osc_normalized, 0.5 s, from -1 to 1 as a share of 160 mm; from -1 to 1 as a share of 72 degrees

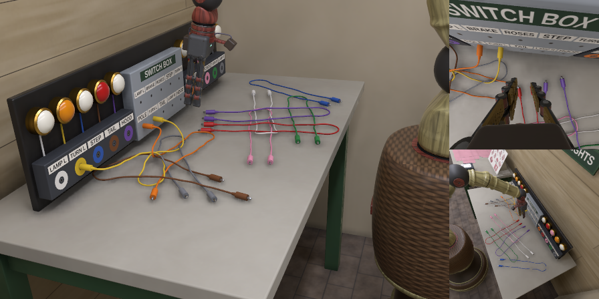R 701 -19 901, 19 2 -98, 14 -99 0, 30. Base. Camera 127 1161 1331, 35 -84 -42, -93 -37 -4

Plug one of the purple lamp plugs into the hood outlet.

[0.134, -0.620, -0.094, -0.006, 0.022, 0.126, 0.54, 0.000, 0.000, 0.000]
